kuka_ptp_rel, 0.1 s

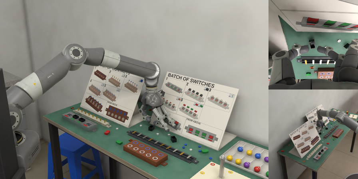R joints 32 61 -39 61 11 80 40, 504 -559 41, -2 -2 -100, -65 -76 3, 24, tips 0 -25 158, 30 122 159, 0 22 160, -30 124 157. Torso joints 685. Base. Camera -936 -588 760, 93 8 -35, 8 -100 -1

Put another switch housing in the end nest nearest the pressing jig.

PTP_REL {A1 -0.02, A2 0.19, A3 0.03, A4 0.28, A5 0.31, A6 -0.43, A7 0.28}
